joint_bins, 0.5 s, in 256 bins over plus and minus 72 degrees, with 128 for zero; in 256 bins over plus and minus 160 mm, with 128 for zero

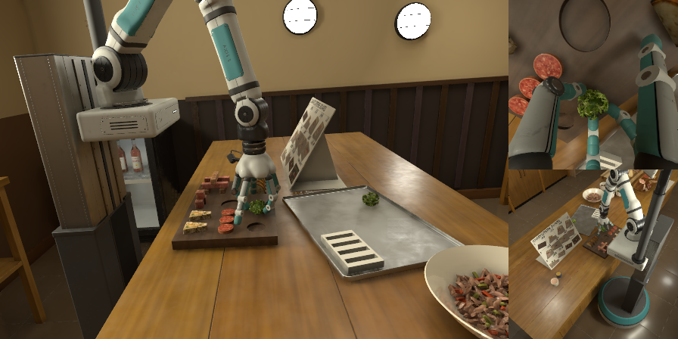R joints 24 39 125 -1 16 -12, 426 -165 48, 0 0 -100, 98 -21 0, 43, tips 0 -30 146, 98 -32 141, 17 23 146, -17 24 146, -100 -32 140. Torso joints 878. Base. Camera 425 -957 402, 0 95 -30, 100 -2 -7

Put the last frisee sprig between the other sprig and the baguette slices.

127 119 129 128 137 130 79 128 127 129 135 126 122 129 129 129 127 129 129 118 125 120 128 128 128 128
